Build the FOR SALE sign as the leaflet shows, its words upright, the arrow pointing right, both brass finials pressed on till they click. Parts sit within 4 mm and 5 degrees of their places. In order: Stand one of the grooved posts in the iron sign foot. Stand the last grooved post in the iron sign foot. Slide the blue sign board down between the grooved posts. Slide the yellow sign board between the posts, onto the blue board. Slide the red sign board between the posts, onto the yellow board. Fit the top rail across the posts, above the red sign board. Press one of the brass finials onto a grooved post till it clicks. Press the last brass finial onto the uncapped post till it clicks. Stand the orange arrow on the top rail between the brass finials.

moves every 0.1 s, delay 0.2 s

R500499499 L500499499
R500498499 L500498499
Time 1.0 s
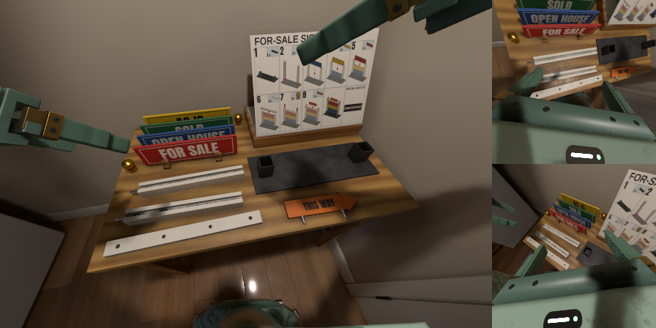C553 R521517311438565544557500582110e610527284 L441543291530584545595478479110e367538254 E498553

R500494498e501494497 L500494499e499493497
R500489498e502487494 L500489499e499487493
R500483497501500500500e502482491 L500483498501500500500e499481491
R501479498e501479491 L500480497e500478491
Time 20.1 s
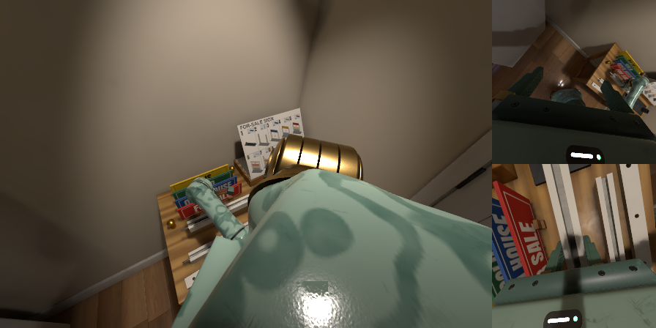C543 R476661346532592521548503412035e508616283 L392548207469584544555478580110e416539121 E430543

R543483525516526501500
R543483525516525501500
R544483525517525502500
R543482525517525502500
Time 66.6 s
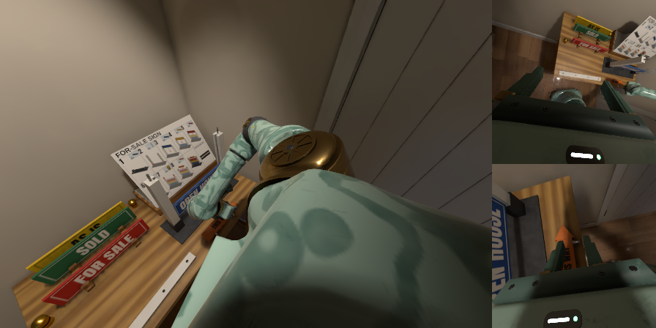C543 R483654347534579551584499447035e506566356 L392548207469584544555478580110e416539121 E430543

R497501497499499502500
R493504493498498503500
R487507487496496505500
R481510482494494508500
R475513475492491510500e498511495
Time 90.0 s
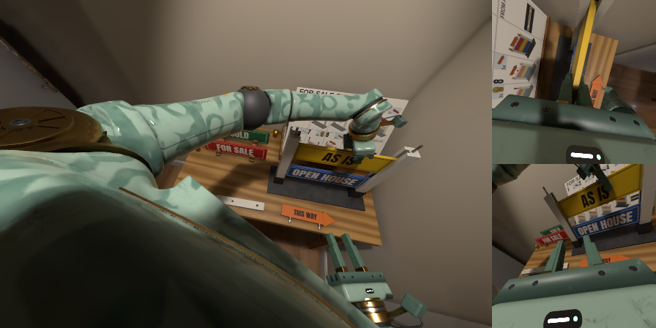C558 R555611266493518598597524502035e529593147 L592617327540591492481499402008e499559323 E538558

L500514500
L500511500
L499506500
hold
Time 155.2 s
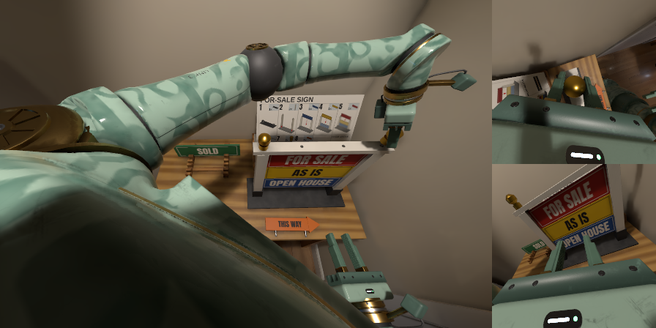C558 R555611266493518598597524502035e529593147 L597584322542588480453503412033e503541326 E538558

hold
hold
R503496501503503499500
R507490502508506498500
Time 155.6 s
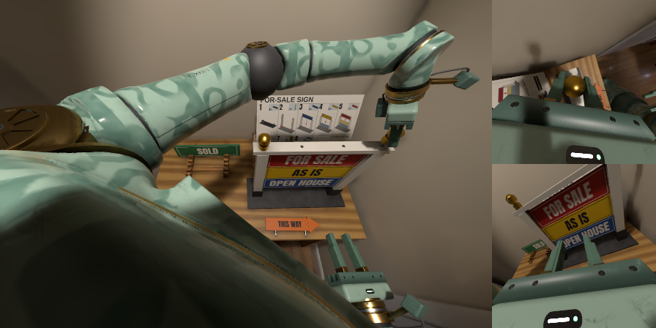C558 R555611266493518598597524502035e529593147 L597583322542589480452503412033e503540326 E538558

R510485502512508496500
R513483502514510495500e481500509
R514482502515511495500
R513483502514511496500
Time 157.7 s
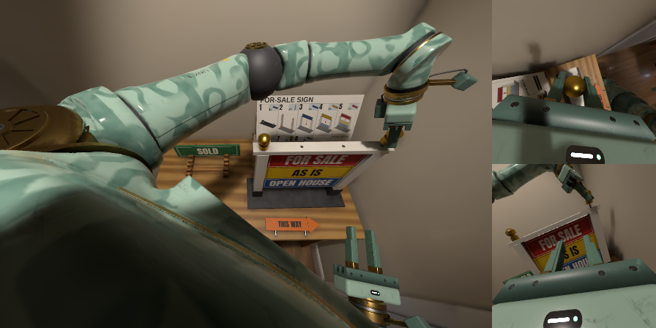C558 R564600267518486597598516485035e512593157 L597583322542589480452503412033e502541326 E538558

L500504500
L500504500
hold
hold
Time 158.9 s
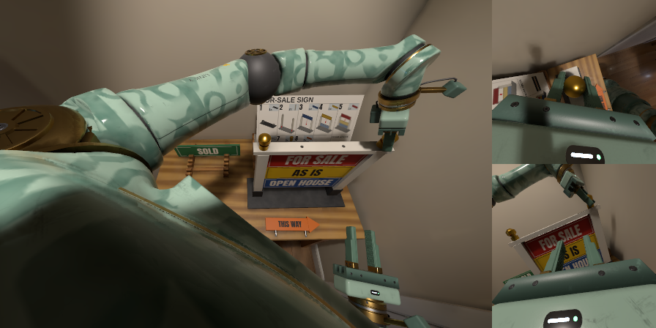C558 R564600268517486597598516485035e512593158 L597587322543588480452503412033e502543326 E538558

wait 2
L500513501
L500509500
L500505500e502504498
L500501500
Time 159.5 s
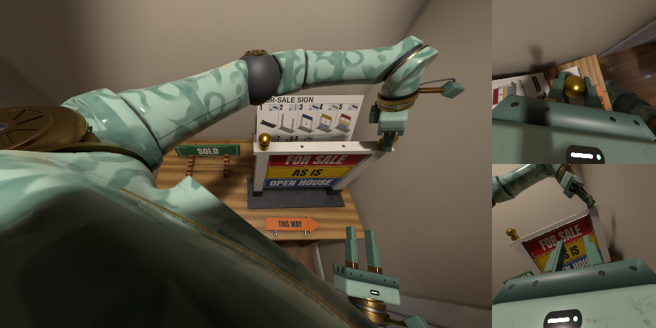C558 R564600268518486597598516485035e513594158 L597588323543588480452503412033e502544326 E538558

L500497500
L499494500
hold
L499495500
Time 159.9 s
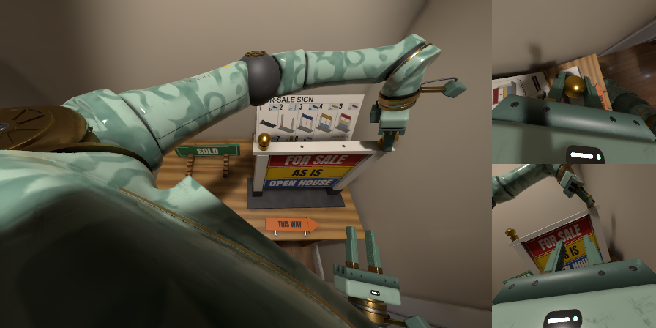C558 R564600267518486597598516485035e512593157 L597587322542588480452503412033e502544326 E538558

hold
hold
L500501499500500500531
L500503499
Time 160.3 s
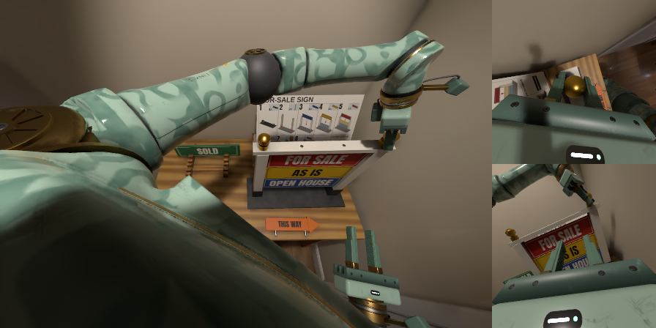C558 R564600267517486597598516485035e512593157 L597586322542588480453503412033e502543326 E538558

hold
hold
hold
hold
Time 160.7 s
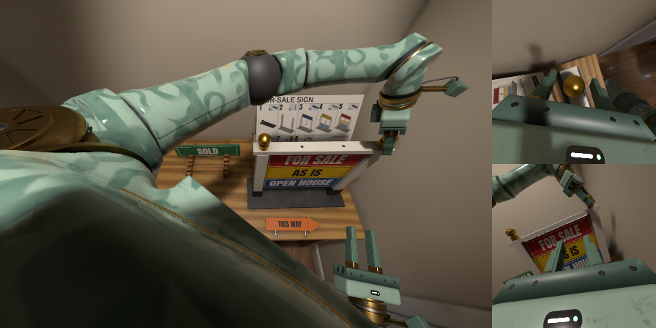C558 R564600267518486597598516485035e512593157 L597587322542588480453503412064e502544326 E538558

R500501500500500500537 L499498500
R498506503496497497500 L495490502
R495512506492493494500 L490481504
R493520509486489490500 L486471505
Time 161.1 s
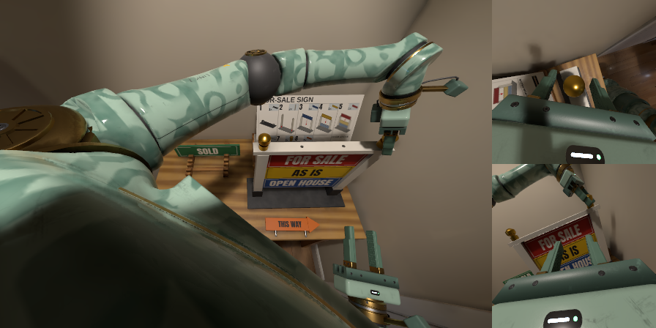C558 R564600268517487598598515485059e512593157 L597586322542588480452503412064e502543326 E538558

R491526511482486487500 L486466500
R491528511481484486500e560508490 L491468484
R491529510481483486500e546509503 L496471468
R491531510480482486500 L499465469
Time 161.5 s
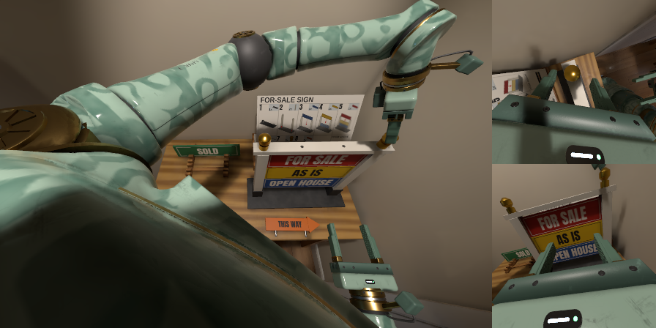C558 R561608271502502600600501498072e530597152 L592576324542588480453503412064e498538330 E538558

R491531510481482486500 L500454482
R491531510482480486500 L501447492
R491530510483479486500 L500447497
R491529509483477487500 L500450499
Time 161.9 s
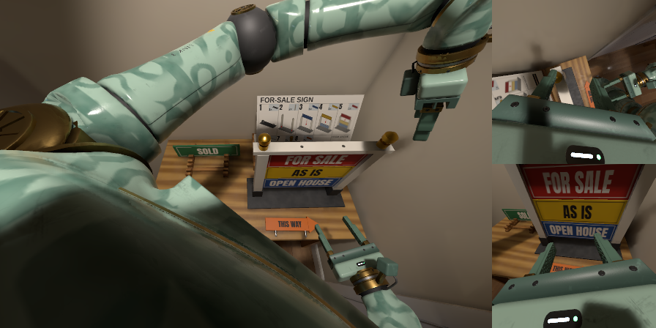C558 R557622276478533592594482529072e547601155 L591558313542588480452503412064e498530330 E538558

R490529508484476489500 L500455500
R491528508485476490500 L500465501
R491528508486475491500e540499543 L500476500
R491527507487474492500e534497546 L500488500
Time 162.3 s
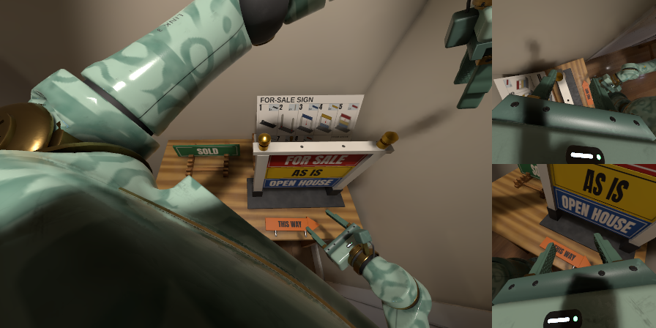C558 R553635280459558571575477562072e567603167 L591538312542588480452503412064e500516326 E538558

R491526507488473493500e530495549 L500495500
R492526507488472494500e525492553
R492525506488473496500e518491555
R492523505489474497500
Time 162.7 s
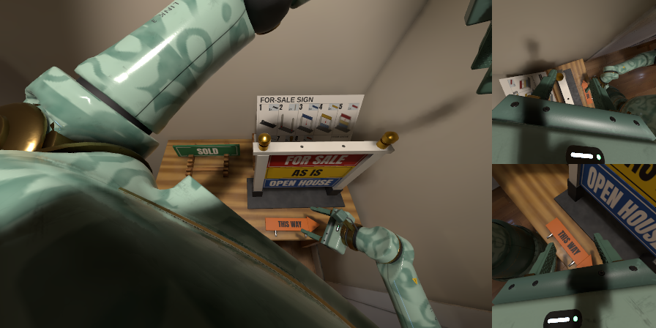C558 R549646283446574541544484588072e582602186 L591534312542588480452503412064e501512324 E538558

R493521505490476497500
R496516504493481497500
R498511503495487498500
R498505501
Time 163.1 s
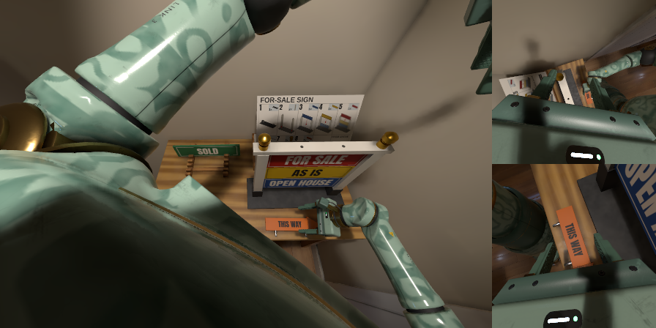C558 R547655285440579511513495599072e587598208 L591534312542588480452503412064e501512323 E538558

hold
hold
R500500500500500500500
R500500500
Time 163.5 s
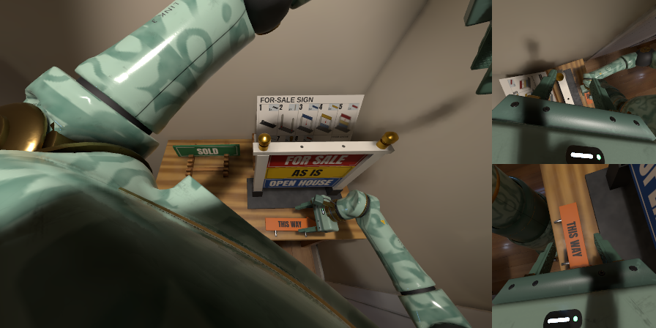C558 R546658285441581501501500600072e587596216 L591534312542588480452503412064e501512323 E538558

hold
R499501499
R494509498
R490518498
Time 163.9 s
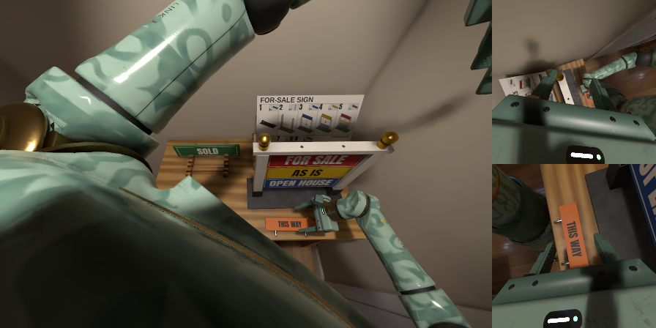C558 R546658285441581501501500600072e587596216 L591534312542588480452503412064e501512323 E538558

R487524497500500499500
R487525497
R491522498
R495518499
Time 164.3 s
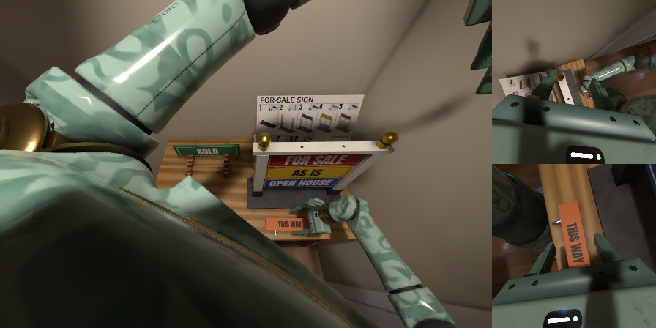C558 R542666284441581500501500600072e583598216 L591534312542588480452503412064e501512323 E538558

R498515499
R499513499
R500508499
hold
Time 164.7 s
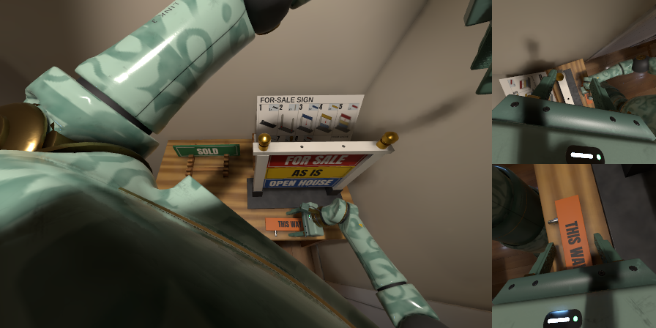C558 R540674284441581500501500600072e579600218 L591534312542588480452503412064e501512323 E538558

R500500500
R500500500500500500460
R500500500500500500460
R500499500500500500460
R500499500500500500490
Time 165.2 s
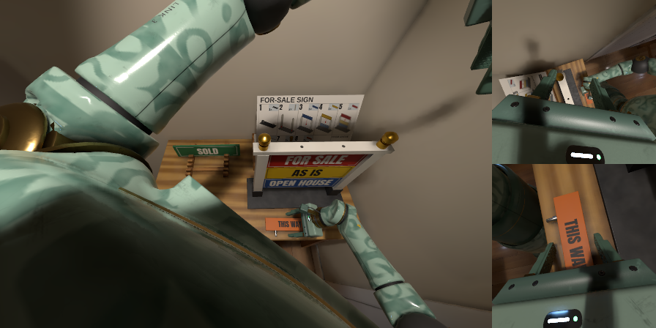C558 R540675284442581501501500600072e578600219 L591534312542588480452503412064e501512324 E538558

R500499500500500500490
R500499500500500500490
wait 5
R499488500e503501495
R500474500e509499492
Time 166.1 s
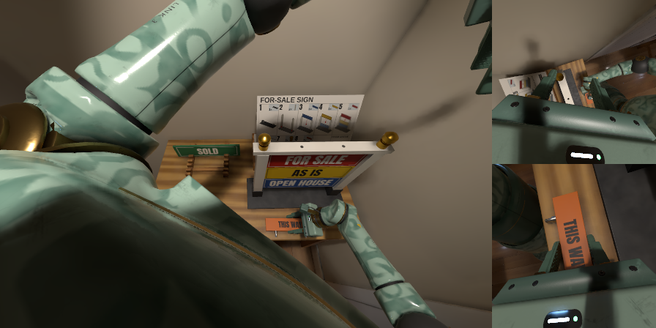C558 R540675284442581500501500600049e578600219 L591534312542588480452503412064e501512323 E538558

R500462500501500500500e515495490
R501455501502499501500e518493491
R501451503505499502500
R501449505509499502500
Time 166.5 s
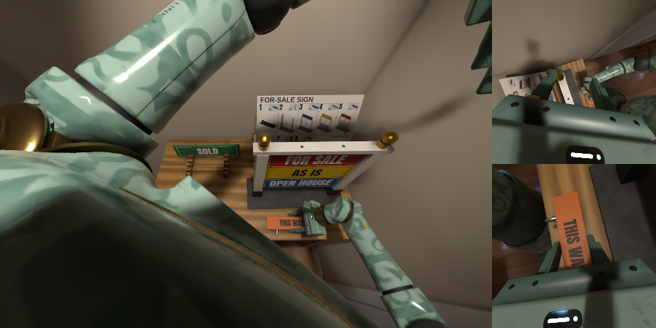C558 R540666284442581501501499600049e582599216 L591534312542588480452503412064e501512323 E538558

R503446509516498504500
R504443512522497505500e512496480
R505441513526497506500e508499479
R505440514528497506500e505499480
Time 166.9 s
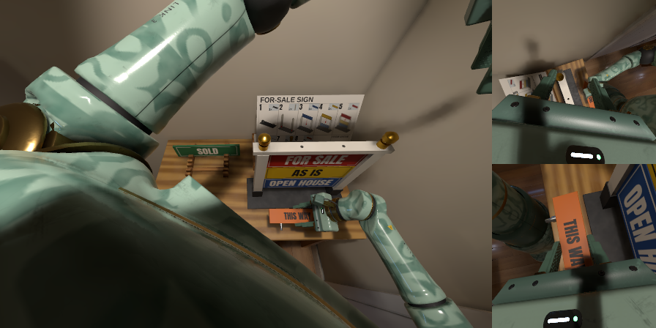C558 R541645286439579511499486599049e589596210 L591534312542588480452503412064e501512323 E538558

R505440515528497506500e504499483
R505439515529498506500e501500487
R506439515529499505500e500502489
R507439514529500503500e498503493
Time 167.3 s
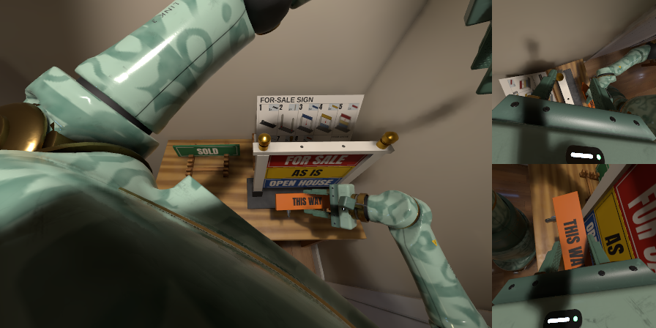C558 R543624291433567533498455589049e592596203 L591534312542588480452503412064e501512324 E538558

R507438514529501502500e495504496
R507439515530502501500e493505500
R507444521530504500500e489507506
R507452528531505499500e484509513
